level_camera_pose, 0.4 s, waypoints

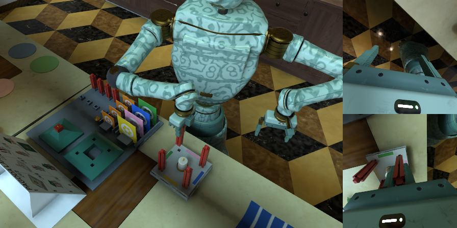R 75 848 672, -1 100 1, 61 0 79, 22. L 450 861 674, 0 100 1, -97 -1 23, 110. Base. Camera 1009, 3 74 67, 100 -5 0
R519712418499600501561500579022 L613715419500600501403499523110 B500500500

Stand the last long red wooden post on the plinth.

R519717418500600500561500579000
